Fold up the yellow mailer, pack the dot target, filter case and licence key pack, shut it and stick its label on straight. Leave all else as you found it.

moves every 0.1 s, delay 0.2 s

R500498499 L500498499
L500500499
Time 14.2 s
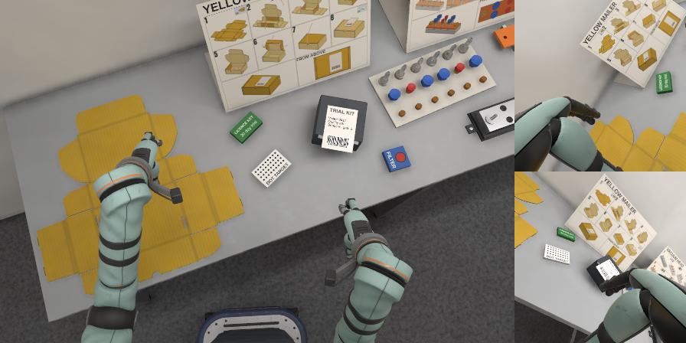C574 R544721282500600500494500600081t513490603i518589604m503590605e544734214 L447711314500600500505500400081t513510603i518411604m503410605e430716239

Re495502504 L500503499e500505500
Re491504506 L500505499e500507501
R500499499 L500503499e500506502
hold
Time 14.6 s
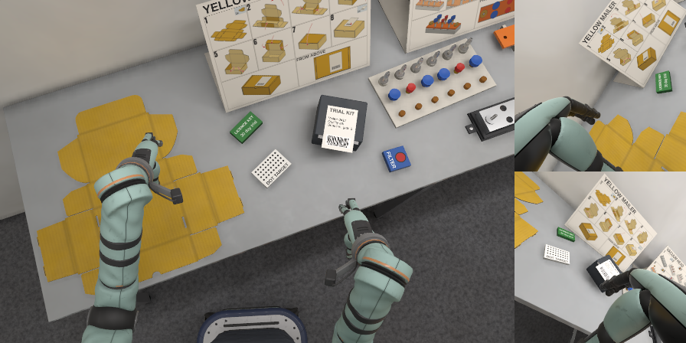C574 R544721282500600500494500600081t513490603i518589604m503590605e542735215 L447713314500600500505500400081t513510603i518411604m503410605e430718238

hold
hold
hold
hold
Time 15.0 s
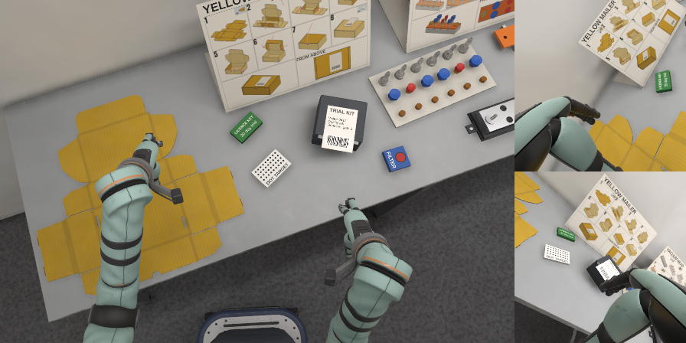C574 R544721282500600500494500600081t513490603i518589604m503590605e541735216 L447713314500600500505500400081t513510603i518411604m503410605e430718239

R500501499 L500501499e503502500
R500507500e519510502 L500507499e511510499
R500515500e531520504 L500515499e519520500
R501522499e534525504 L501522500e522526500
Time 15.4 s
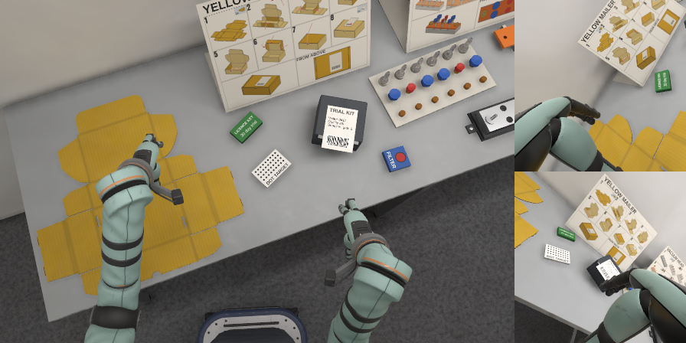C574 R544722282500600500495500600081t513490603i518589604m503590605e545737216 L447715314500600500505500400081t513510603i518411604m503410605e432720238

R501526499e538524503 L501525500e522527499
R500523500e532521504 L501522499e520525500
R500520499e526519505 L500520498e519523501
R499518498e525518506 L499519499e521521502
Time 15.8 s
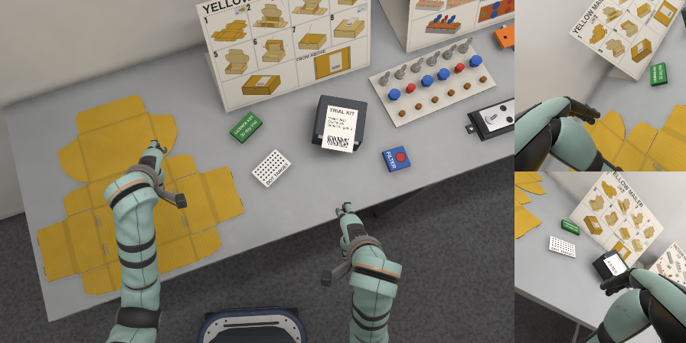C574 R544734282500600500495500600081t513490603i518589604m503590605e560747217 L447726314500600500505500400081t513510603i518411604m503410605e442732238

R499517498e525516508 L500517499e523519503
R500514499e528513512 L500513498e525516504
R501507499e534504517 L500506498e527509506
Re530495513 Le520501503
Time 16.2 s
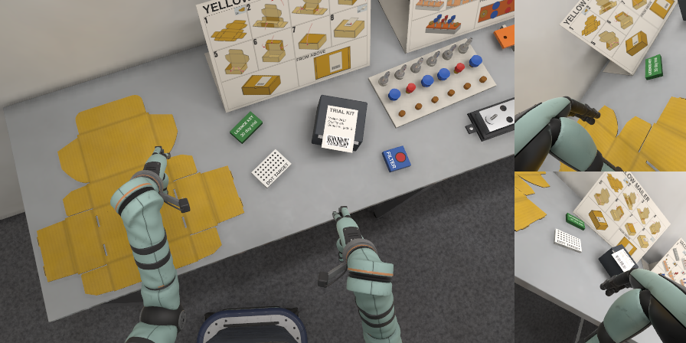C574 R544742282500600500495500600081t513490603i518589604m503590605e572755220 L447735314500600500505500400081t513510603i518411604m503410605e452741238

R500497499 L500497499
L499497498
hold
hold
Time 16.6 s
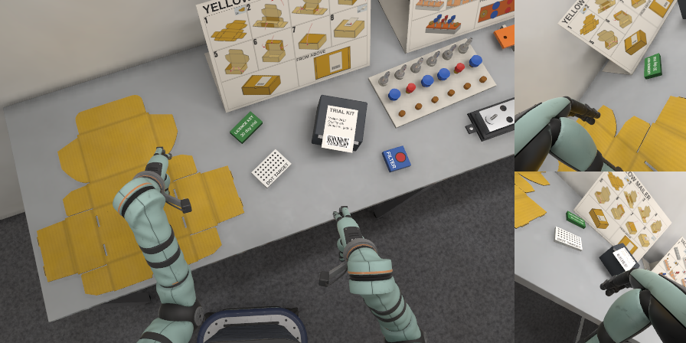C574 R545742282500600500494500600081t513490603i518589604m503590605e580753223 L447735314500600500505500400081t513510603i518411604m503410605e457741239

R497487514503490501500t500505501i500495501m500495500e515487515 L493490496503511499500t500495501i500505501m500505500e489501504
R496474529505480502500 L488480492506521498500e480500508
R496469535506477503500i500495501m500495500 L486477491506525498500i500505501m500505500e477497511
R495468534506476503500t500506500i500495500m500495500 L484477491506526498500t500494500i500505500m500505500e478494513
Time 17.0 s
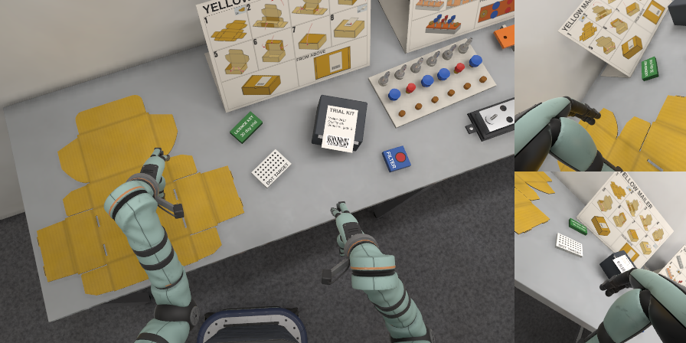C574 R544737288498600503480497598080t513493604i518585605m503586605e584749230 L445731312502600504490504401080t513507604i518415605m503414605e453741241

R495468533507476503500t500506500i500495500m500495500 L484477490506526497500t500494500i500505500m500505500e478492514
R495468534507476503500i500496500m500495500 L485476490506525497500i500504500m500505500e470492514
R496469534506476503500t500505500i500496500m500495500 L486478492506522498500t500495500i500504500m500505500e456495509
R496471531506478503500t500506500i500496500m500495500 L487482493505519498500t500494500i500504500m500505500e449497504
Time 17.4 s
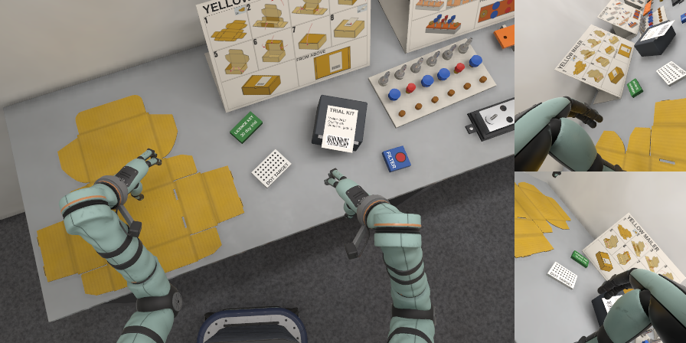C574 R542724304491599510446487583068t513500604i518579605m503580605e581741243 L439721309508599512453514413068t513500604i518421605m503420605e443738246

R497482518505487502500t500506500i500496500m500495500 L492489494502511498500t500494500i500504500m500505500e466498501
R499493505t500506500i500496500m500495500 L497496496501504499500t500495500i500504500m500505500e489499500
Rt500505500i500496500m500495500 Lt500495500i500504500m500505500
Rt500505500i500496500m500495500 L501498498t500495500i500504500m500505500
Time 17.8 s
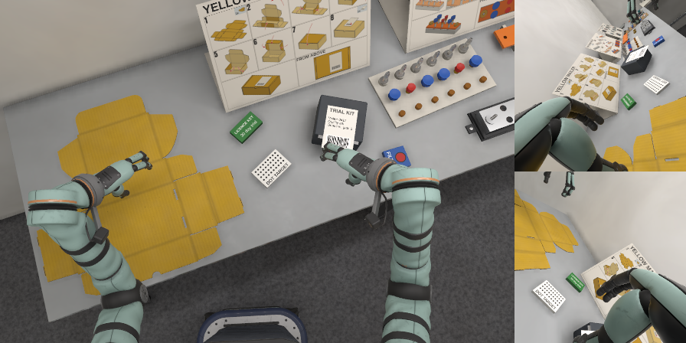C574 R540716313486598513430481569056t513506604i518575605m503575605e578735251 L435716308512598515439519423056t513494604i518425605m503426605e428738247

R500499498t500505500i500496500m500495500 Lt500495500i500504500m500505500
Rt500504500i500495500m500495500 Lt500496500i500505500m500505500
Rt500504500i500495500m500495500 L499498499t500496500i500505500m500505500
Rt500504500i500495500m500495500 Lt500496500i500505500m500505500
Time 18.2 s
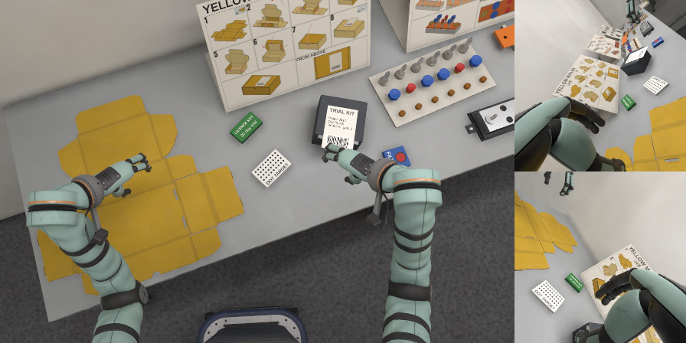C574 R540716313486598514430480569045t513511604i518569605m504569605e578735251 L436716307512598515439519423046t513489604i518430605m503431605e428738247

Rt500504500i500495500m500495500 Lt500496500i500505500m500505500
Rt500504500i500495500m500495500 Lt500496500i500505500m500505500
Rt500504500i500495500m500495500 Lt500496500i500505500m500505500
Rt500504500i500494500m500495500 Lt500496500i500506500m500505500
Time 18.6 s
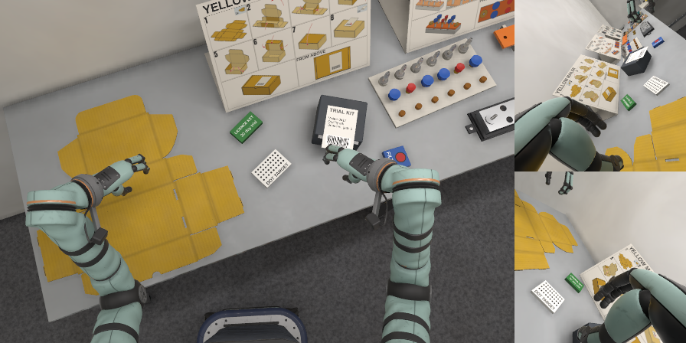C574 R540716313486598514430480569035t513516604i518563605m504563605e578735251 L436716307512598515439519423035t513485604i518437605m504437605e428737247

Rt500504500i500494500m500495500 Lt500496500i500506500m500505500
Rt500504500i500494500m500495500 Lt500496500i500506500m500505500 B500501502
Rt500504500i500494500m500495500 Lt500496500i500506500m500505500 B497506511
Rt500504500i500494500m500495500 Lt500496500i500506500m500505500 B492515527
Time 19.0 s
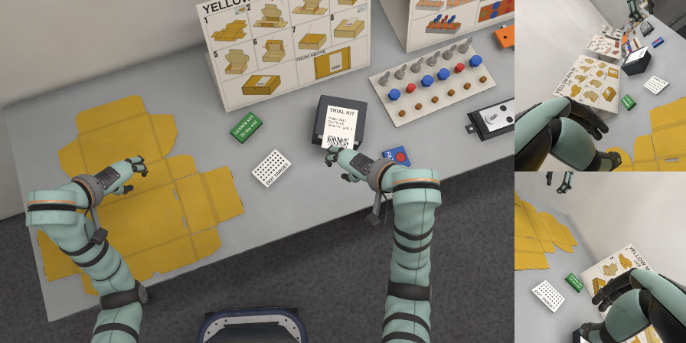C574 R540716313486598514430480569024t513520604i518557606m504557605e577735251 L435716307512598515439519423024t513480604i518443606m504443605e427737247

R496497497t500504500i500494500m500495500 Lt500496500i500506500m500505500 B488525543
Rt500504500i500494500m500495500 Lt500496500i500506500m500505500 B484531555
Rt500504500m500495500 Lt500496500m500505500 B482534561
Rt500505500 Lt500495500 B483533560
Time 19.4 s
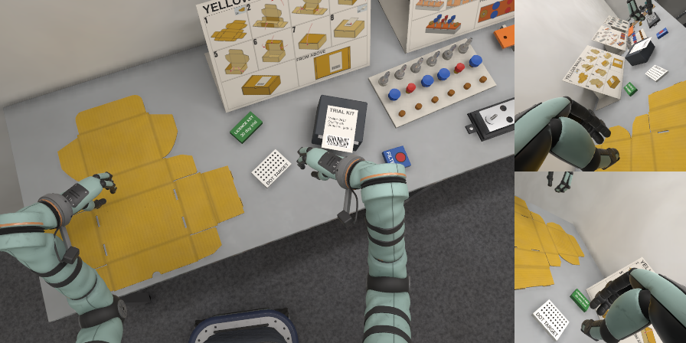C574 R514716312484598512422480560013t513524605i518550606m504551605e559735255 L411716294510598516449519416014t513476605i518450606m504449605e410738232

R504499499500500500500t500505500 Lt500495500 B485529552
Rt500501500 B489523540
Rt500507498i500496498m500498499 Lt500494498i500504498m500502499 B494513524
Rt500502500i500500499m499500500 Lt500499500i500501500m500500499
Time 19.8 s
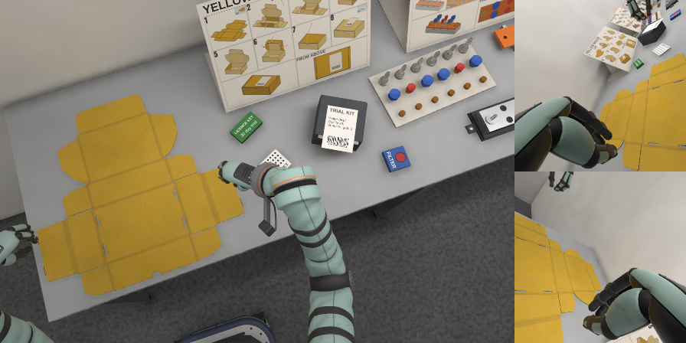C574 R480716305483598509414481547006t513529605i518547606m504547605e534735257 L381716270508598518462520409006t513471605i518453606m504453605e391737211

Ri500501500m500501500 Lt499499500i500499500m500499500
Rm500501500 L503498501
hold
hold
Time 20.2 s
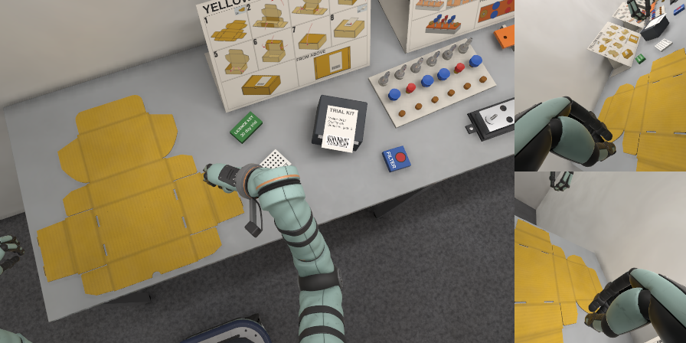C574 R479717306483598509413481546004t513531604i518547605m503548605e532735257 L380716269507598518464519409004t513469604i518453605m504453605e390737209

R498497497
hold
hold
hold
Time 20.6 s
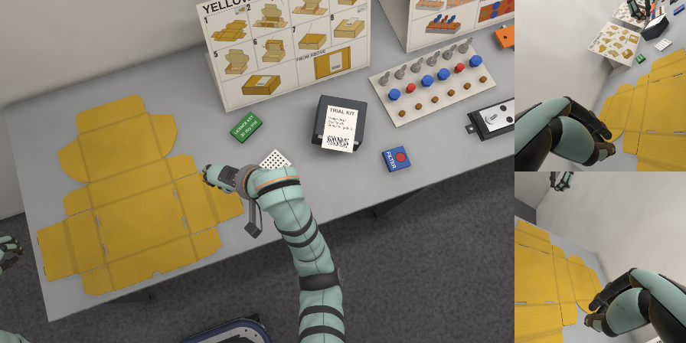C574 R478716305483598509413481546004t513531605i518547605m503547605e532735257 L379716269507598518464519409004t512469604i518453605m504452605e390737209

hold
R492522516502505503500 L495523517503495499500e527508502
R484547533504511506500 L489547535507490498500e527519490
R482555537505513506500 L488554541508488499500e502523475
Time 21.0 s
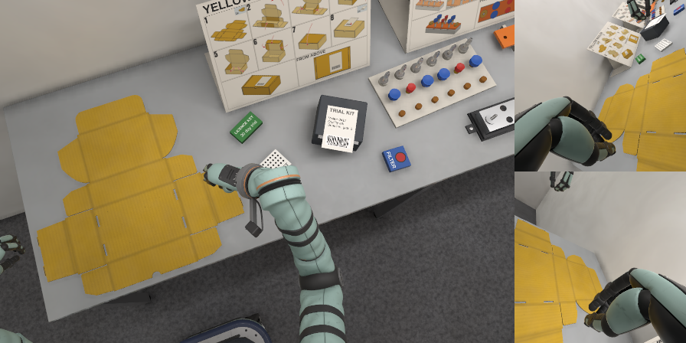C574 R477720308481598510415478548004t513531605i518547605m503547605e528738254 L379720272508598520467521408004t512469604i518453605m504452605e394739209

R482553534506512505500e490518479 L487552538508488500500e485519470
R484548529506511504500e502511486 L488548532508489500500e482513473
R489543525505510504500e505507492 L491543528508491500500e483508479
R491538520504508504500e503505494 L494538522506493500500e484504485
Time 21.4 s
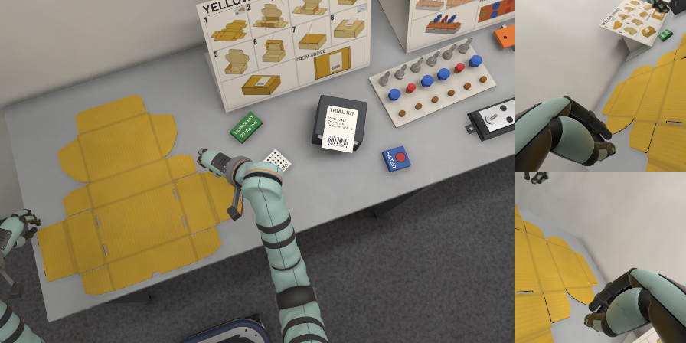C574 R469743325476595520427469561004t513531605i518547605m503547605e520746245 L373743290506595530483531406004t512469604i518453605m504452605e391746199

R493533516504506503500 L495533516505494500500e487501489
R496527509503504502500 L496527510504496499500e494501493
R498521503e503502497 L498522504
R499517500e510501500 L500518500
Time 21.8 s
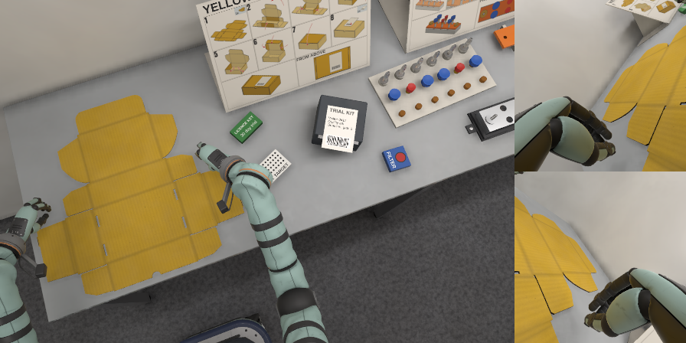C574 R466759332474593526434463566004t513531605i518547605m503547605e520748243 L371759298504593536491537407004t512469604i518453605m504452605e385747194

R501514498e508501500 L502514498
R503511496 L502511496
R502507495 L502508495
R501505496 L502504496
